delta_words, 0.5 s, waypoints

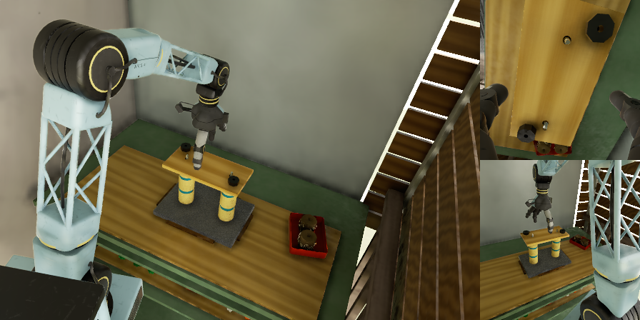R -26 756 959, 0 100 0, 22 0 98, 133, tips 0 -80 176, 30 125 157, 0 76 178, -30 122 159. Camera 1062, 8 64 77, 99 -12 0

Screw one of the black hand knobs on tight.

R left 11 up 3 away 11 ccw 24 close 31t500513499i500500500m500479500r500502498
